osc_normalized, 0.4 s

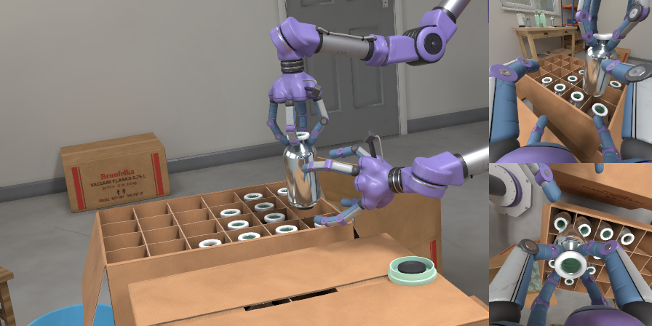R 699 -103 887, 0 0 -100, 86 -51 0, 44, tips 0 -32 177, 31 0 177, -1 32 177, -31 0 177. L 682 58 801, 63 -75 -18, -46 -55 70, 159, tips 0 90 179, 89 0 179, 0 -89 179, -89 0 179. Camera 1207 1658 1356, -19 -94 -27, -97 23 -10

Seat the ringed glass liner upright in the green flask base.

[0.198, 0.411, 0.037, -0.016, 0.005, 0.208, 0.70, 0.000, 0.000, 0.000, 0.000, 0.000, 0.000, 0.000, 0.000, 0.000, 0.000, 0.000, 0.000, 0.141, -0.216, -0.066, -0.017, -0.013, -0.002, -0.64, 0.000, 0.000, 0.000, 0.000, 0.000, 0.000, 0.000, 0.000, 0.000, 0.000, 0.000, 0.000]
